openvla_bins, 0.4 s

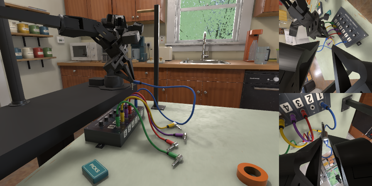R -27 -53 600, 57 73 38, 22 -58 79, 14. L -76 -200 692, 15 80 -58, -7 59 80, 28. Camera 295, -2 -96 -27

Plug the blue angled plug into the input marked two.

131 161 153 77 137 130 14 127 121 143 132 132 120 108
